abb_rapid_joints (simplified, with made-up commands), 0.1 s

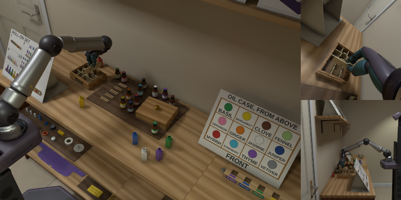R joints -2 59 -5 54 -132 -70 78, 689 120 123, 1 5 -100, 13 99 5, 0, tips 15 39 124, 24 53 125, 7 53 126, -10 42 56, -22 41 51. Torso joints 724. Base. Camera -330 -1042 1207, 60 43 -67, 59 -80 2
MoveAbsJ [-1.7,59.1,-5.1,53.6,-132.1,-69.5,78.3], v10, fine, tool0;
g_MoveTo 0.0;
Set_thumb [15.3,38.7,123.9];
Set_index [24.2,53.1,125.3];
Set_middle [6.7,53.3,125.5];
Set_ring [-9.9,42.3,55.9];
Set_little [-21.8,41.5,50.7];
Set_torso [724.0];
Set_base [0.0,0.0,0.0];

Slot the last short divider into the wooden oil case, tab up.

MoveAbsJ [-1.9,61.5,-4.8,51.8,-132.1,-70.3,76.9], v100, fine, tool0;
Set_thumb [16.2,49.3,119.7];
Set_index [22.8,48.5,123.4];
Set_middle [6.0,47.6,123.0];
Set_ring [-10.0,42.6,55.8];
Set_little [-21.1,40.6,51.1];
Set_base [0.0,0.1,0.0];
